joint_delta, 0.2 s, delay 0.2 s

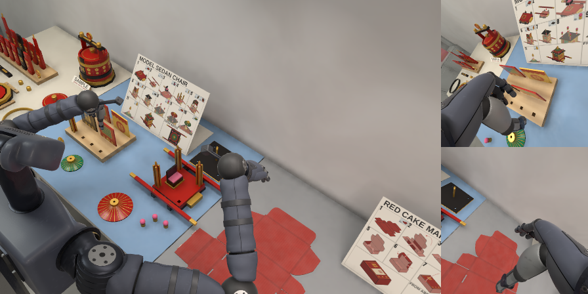R joints 74 59 -45 111 66 -95 40, 541 -300 372, 0 0 -100, 100 0 0, 96, tips 15 -12 123, 21 106 124, 4 106 125, -13 107 122, -28 104 102. L joints 41 54 -32 114 32 -109 78, 519 375 218, 0 -1 -100, -64 -76 1, 27, tips 15 -17 124, 15 -76 125, 6 -44 74, -10 -40 66, -21 -39 60. Torso joints 741. Camera -124 -688 1353, 55 41 -73, 64 -77 6

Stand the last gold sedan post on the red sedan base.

L480558543409506507544500t500500500i500500500m500500499r500500499l500500500
